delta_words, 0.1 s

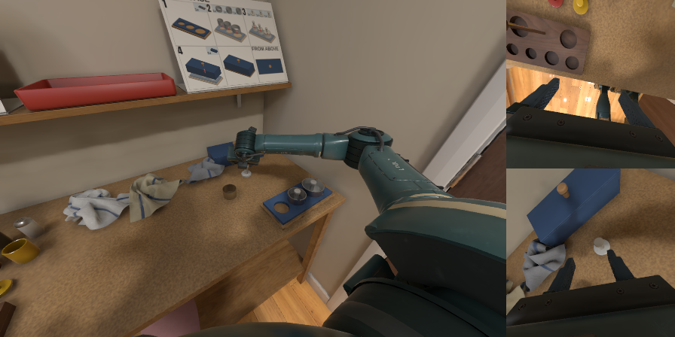R -45 382 573, -12 76 64, 99 15 1, 60. L -460 262 51, 0 100 0, 85 0 52, 110. Base. Head -32 36. Camera 520, 0 58 81, 100 0 0

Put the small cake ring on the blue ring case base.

R left 6 down 1 near 10 tipnear 4 cw 7 tipleft 1 L right 0 B500500500 E501500
